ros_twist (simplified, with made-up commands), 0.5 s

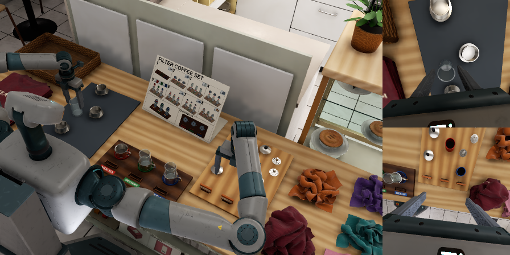R 428 -521 237, 0 0 -100, 0 -100 0, 128. L 567 389 85, 0 0 -100, 0 -100 0, 71. Base. Camera -382 -718 1381, 61 29 -73, 46 -89 3

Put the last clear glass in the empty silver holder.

right_twist: {linear: {x: 0.000, y: 0.000, z: 0.000}, angular: {x: 0.00, y: 0.00, z: 0.00}}
right_gripper: {position: 0.128}
left_twist: {linear: {x: -0.001, y: -0.002, z: 0.017}, angular: {x: 0.00, y: 0.01, z: 0.00}}
left_gripper: {position: 0.048}
cmd_vel: {linear: {x: 0.000, y: 0.000}, angular: {z: 0.000}}
